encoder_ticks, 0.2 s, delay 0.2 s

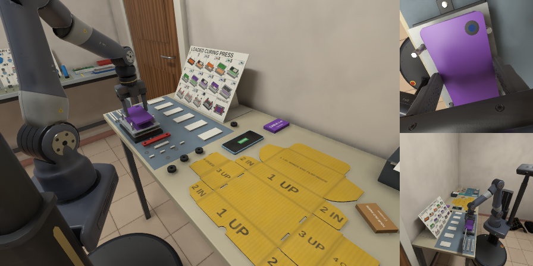R joints 29 19 104 0 57 -58, 373 -172 84, 1 -1 -100, 50 -87 1, 73. Torso joints 455. Base. Camera -473 -384 445, 86 -5 -51, -10 -99 -7
2375,2260,3233,2048,2691,1382,73,455,0,0,2048

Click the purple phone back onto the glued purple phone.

2372,2262,3235,2048,2695,1381,64,455,0,0,2048
